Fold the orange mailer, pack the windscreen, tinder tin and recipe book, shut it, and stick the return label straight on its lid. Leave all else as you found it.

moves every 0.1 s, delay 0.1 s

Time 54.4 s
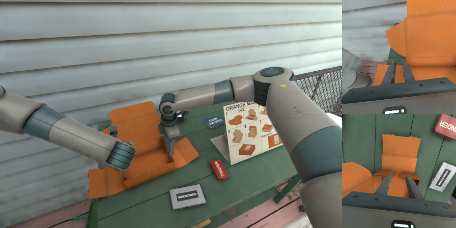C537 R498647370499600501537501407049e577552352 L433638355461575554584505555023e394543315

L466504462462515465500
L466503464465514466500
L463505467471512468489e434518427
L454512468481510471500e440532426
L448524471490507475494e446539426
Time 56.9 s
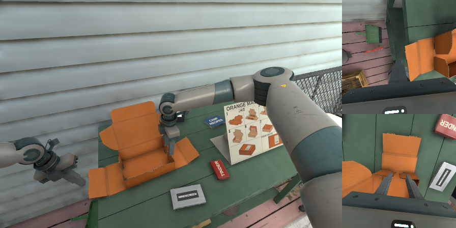C537 R498647370499600501538501407049e577552352 L406660333527596511589471536000e344556264

L529497501507497483500
L529498508507498483500
L530498511506499486500
L529498513504500491500
L524494511
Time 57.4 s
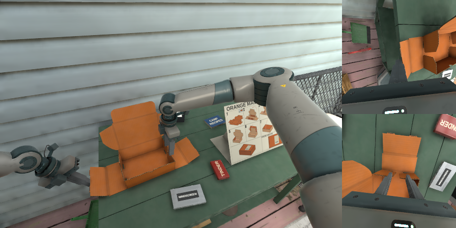C537 R498647370499600501537501407049e578552352 L416660334543588519580453537000e343561261

L520484509
L518475508501500499500e503488509
L521466509
L526463512500500500514
L532466514500500500500
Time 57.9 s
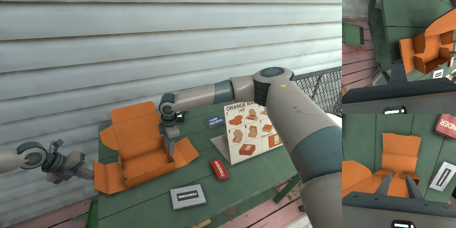C537 R498647370499600501537501407049e578552352 L423652337545587521579450536000e345557265

L535472516500500500513
L537481517
L539489518500500500511e520492534
Re496506501 L540497518e522496536
L539504518e524499537
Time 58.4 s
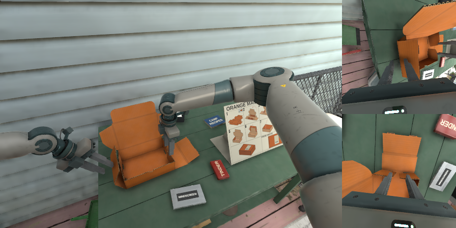C537 R498647370499600501537501407049e577552352 L434644342545587521579450536036e349553273

L533512515e521503532
L526519511499500501500
L517524507497500507500
L511526504493500514503
L507528503490500522503
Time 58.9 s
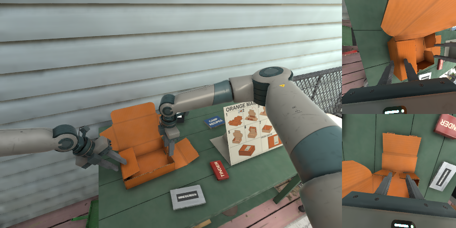C537 R498648370499600501537501407050e577552352 L446649348543588520580453536037e359554287

L504531502488500527500e557485556
L502535501486500530500
L498541498486500530500
L497547498487500527500
R500503504499500500500 L500502504499500500500e500500500
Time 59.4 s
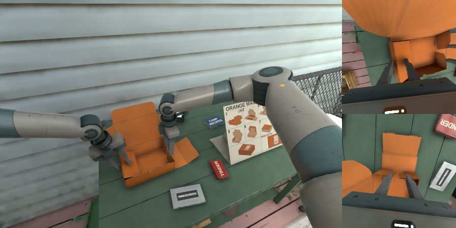C537 R497647371499600502537502407049e576552354 L448650351517598509590481540040e375545305

R501503504
hold
hold
hold
L501502498
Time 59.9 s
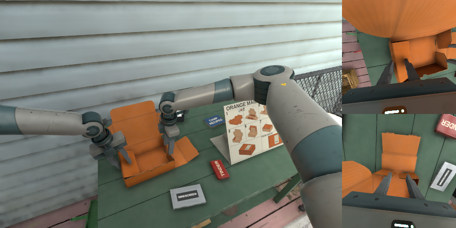C537 R498646370498600501537502407053e577551351 L448649349521597509589477540040e372545299

hold
hold
R501505498499500499500 L500500498
R501506497497500498500 L500498498
R501507497495500498500 L500497498
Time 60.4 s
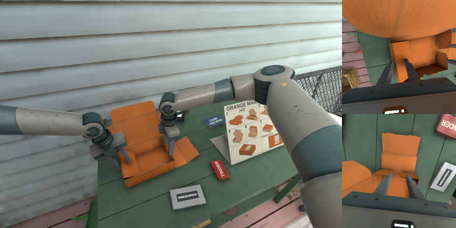C537 R498647370499600501537502407053e577551351 L448649349520597510589478540040e372545299

R501509496494500497494
R501510496493500497500
R502512496493500497491
R502511497494500497500
R502510497
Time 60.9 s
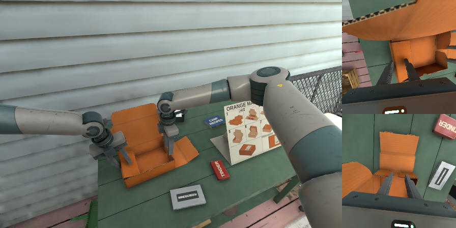C537 R498648369502600494537494407042e574553352 L448649349520598509589478540040e372544299

R502510498497500498500
hold
hold
hold
hold
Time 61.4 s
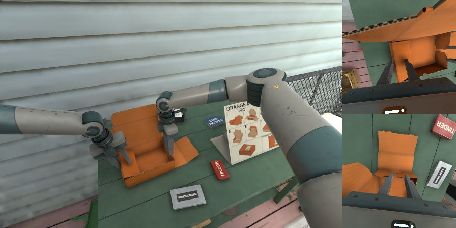C537 R498648369503600491537490408041e573553352 L448649349520598509589478540040e372545299

L500502499500500500497
L500504499501500500497
L500506498
L500509498501499500500
L500510497500499499500
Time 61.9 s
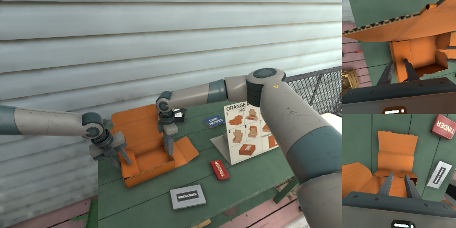C537 R498648369503600491537490408041e573553352 L448649349520597510589478540038e372545299

L499510497
L499509497
L499509498499500501500
L500510498499500503500
L500510499
